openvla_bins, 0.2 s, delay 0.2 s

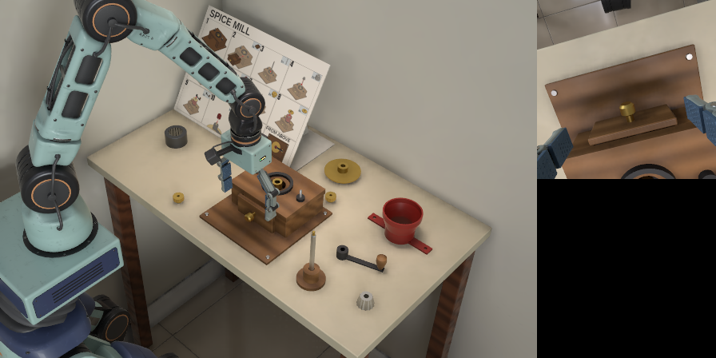R -45 50 1696, 1 75 66, -72 -45 52, 124. Base. Camera 1240, 0 -75 -66

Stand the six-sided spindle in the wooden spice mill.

128 127 127 128 128 128 229 128 128 128
